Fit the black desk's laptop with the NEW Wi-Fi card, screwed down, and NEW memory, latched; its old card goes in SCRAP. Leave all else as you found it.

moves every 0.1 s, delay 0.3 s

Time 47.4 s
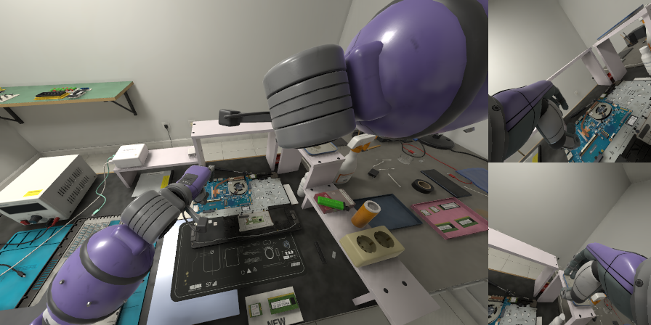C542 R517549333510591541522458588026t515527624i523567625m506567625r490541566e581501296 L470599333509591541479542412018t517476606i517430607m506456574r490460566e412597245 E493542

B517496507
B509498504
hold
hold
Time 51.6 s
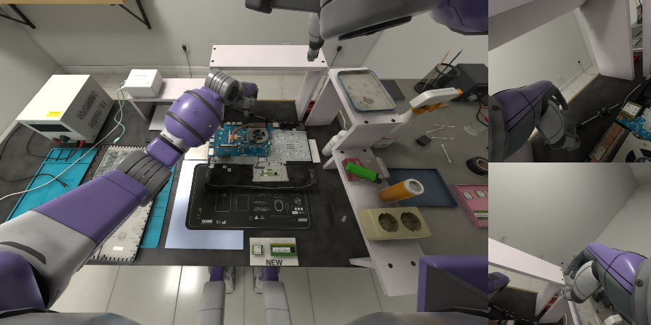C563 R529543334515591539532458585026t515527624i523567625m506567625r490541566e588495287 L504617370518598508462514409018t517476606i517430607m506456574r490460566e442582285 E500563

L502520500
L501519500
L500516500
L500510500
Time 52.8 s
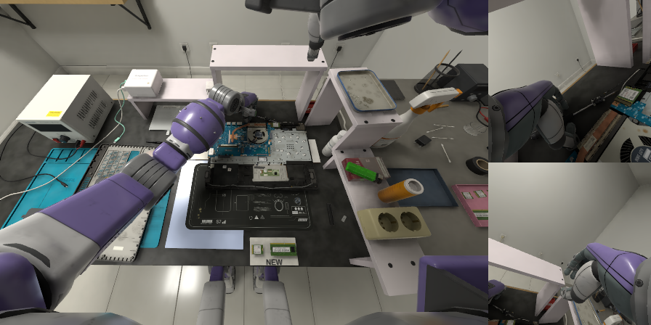C563 R529543334515591539532458585026t515527624i523567625m506567625r490541566e588495287 L505628371518598507462514409018t517476605i517430607m506456574r490460566e444584284 E500563

Lt501496501i501505500
Li500505500
Li500505500
Lt500497500i500505500
Lt500497500i501505500
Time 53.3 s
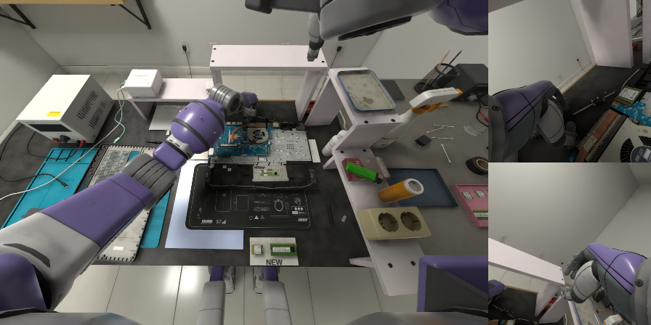C563 R529543334515591539532458585026t515527624i523567625m506567625r490541566e588495287 L505628371518598507462514409013t517473606i518435608m506456574r490460566e444584284 E500563

Lt500496501i501505500
Lt500496501i501505500
Lt500496501i500505500
Lt500497501i500505500
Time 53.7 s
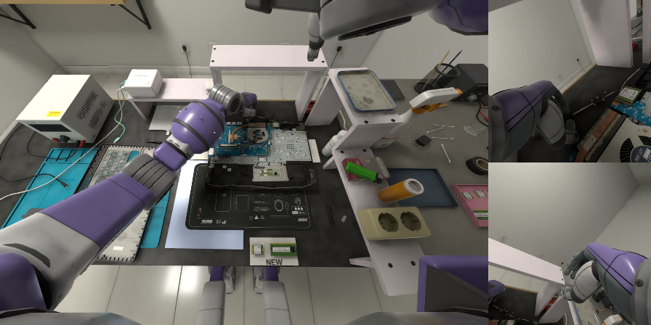C563 R529543334515591539532458585026t515527624i523567625m506567625r490541566e588495287 L505628371518598507462514409007t518470605i518440608m506456574r490460566e444584284 E500563

Lt500497498i500504497
Lt502485492i504514489m500500498r500500498
Lt504476484i506522481m500500497r500500497
Lt504474482i506524479m500500497
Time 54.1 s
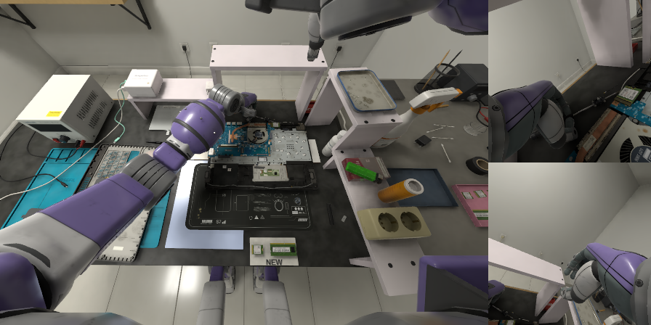C563 R529543334515591539532458585026t515527624i523567625m506567625r490541566e588495287 L505628371518598507462514409000t518466606i519446608m506457574r490460566e444584284 E500563

L500500500t504474482i506525479m500500497r500500497
L500496500t504474482m500500497r500500497
L500491500m500500497
L499483499501500500500i507526477m500500497r500499497
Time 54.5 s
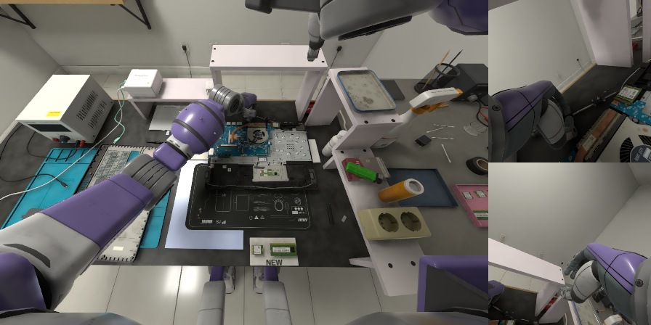C563 R529543334515591539532458585026t515527624i523567625m506567625r490541566e588495287 L505628370518598507462514409000t518464604i519447607m506456571r490460563e444584283 E500563

L498477495503500501500
L496473482509499506500m500500497r500499497
L495469470516498510500
L497471470521499513500e484516477
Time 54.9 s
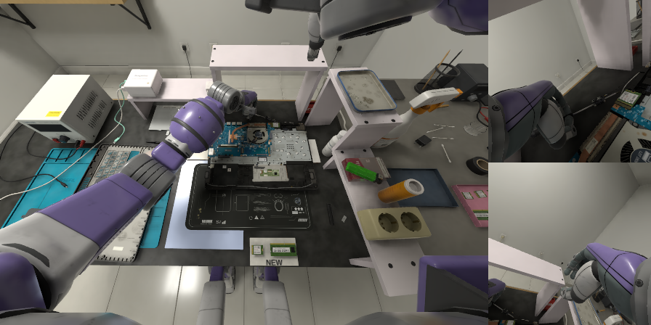C563 R529543334515591539532458585026t515527624i523567625m506567625r490541566e588495287 L505624370518598508462514409000t518463605i519446608m506456567r490460560e443584283 E500563

R500500500 L500473476525500515500i507526477m500499498r500499499e489512480
R500502503498503500500 L505476483526502515500
R500504505495506499500 L509479488526504515500
R499507508492510499500 L511482490526505516500
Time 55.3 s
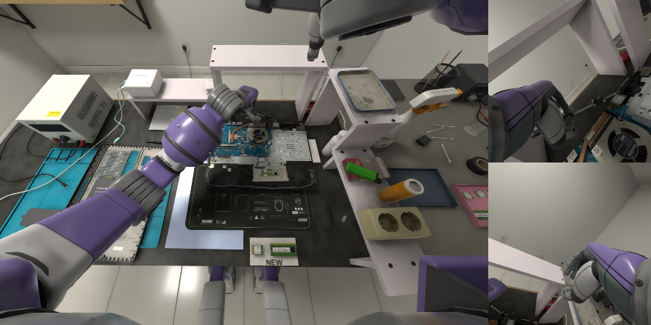C563 R529543334515591539532458585026t515527624i523567625m506567625r490541566e588495287 L503612361505595529460529413000t518463605i519446608m506456565r490459557e437589276 E500563

R499509510490514499500 L512484490526506516500
R499510512489516499500e474492511 L513485493524510516500
R500510512488516499500e473490509 L514486496522513517500
R499509512488515499500e475494509 L515488497521515517500
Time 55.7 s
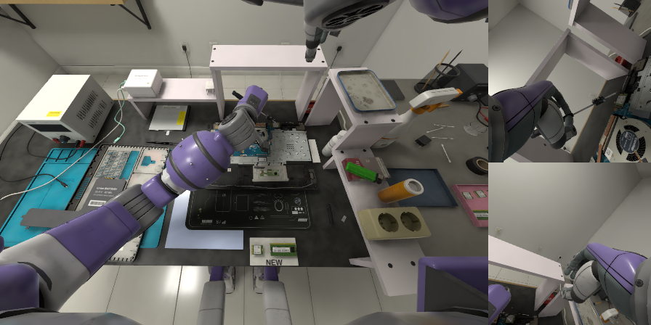C563 R529545336518593532539464585026t515527624i523567625m506567625r490541566e584495290 L505601356488576564448550431000t518463605i519446608m506455563r490458556e436593269 E500563

R500510512489515498500e474495509 L517490496520516517500
R501510512489515498500e473495508 L517491495519516518500
R500510512489516499500e472495507 L518492496518516519500
R500510512489516499500e473503509 L519494499514518519500
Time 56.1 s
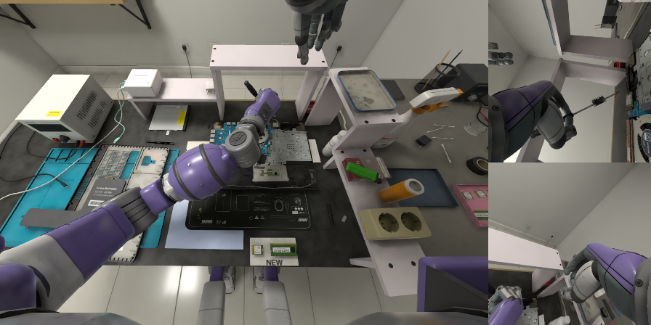C563 R529549340525597509558478578026t515527624i523567625m506567625r490541566e573493295 L511594355487545588425553462000t518463605i519446608m506455563r490458556e432593269 E500563

R501510512488515499500e472506510 L521495501511519521500
R501511512488515499500e472508509 L522498502509519522500
R501510512490515499500e473513510 L522499501508518522500
R501508509492511499500 L517500500505514517500
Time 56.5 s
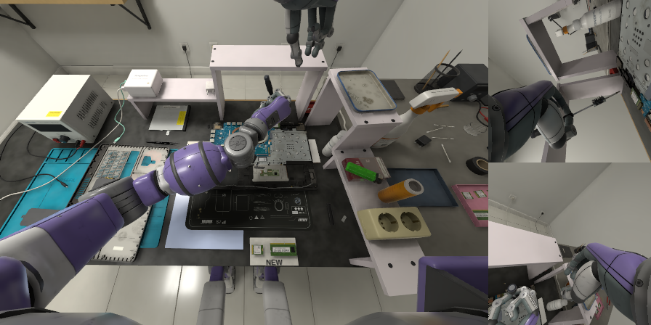C563 R529554345526596486576489564026t515527624i523567625m506567625r490541566e561492298 L520589353502518598406535496000t518463605i519446608m506455563r490458556e427588275 E500563

R501506507494508499500 L512500500504510512500
L505501500502505506500
L501500500500502502500
hold
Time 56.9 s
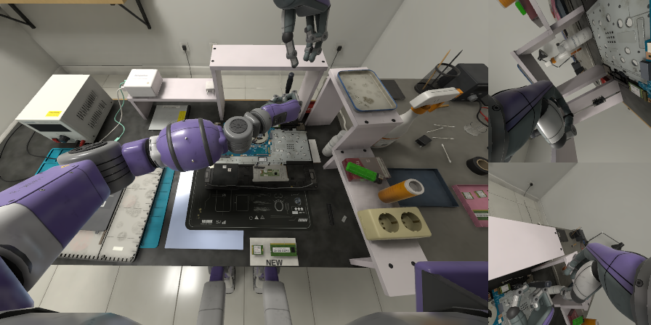C563 R529558349522591465587497548026t515527624i523567625m506567625r490541566e550497302 L530588353523509597403504523000t518463605i519446608m506455563r490458556e425574289 E500563

hold
hold
hold
hold
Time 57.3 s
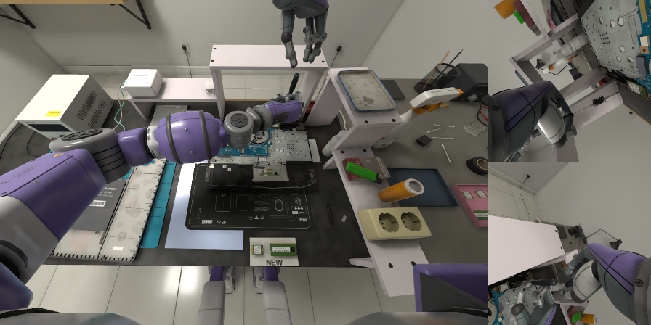C563 R529558349522590463589498546026t515527624i523567625m506567625r490541566e548499303 L531588353527509596404498527000t518463605i519446608m506455563r490458556e425570291 E500563

L500502500499500499500
L500504500498500498500
L500506500
L500506500499500499500
L500505500499500499500
L500503500
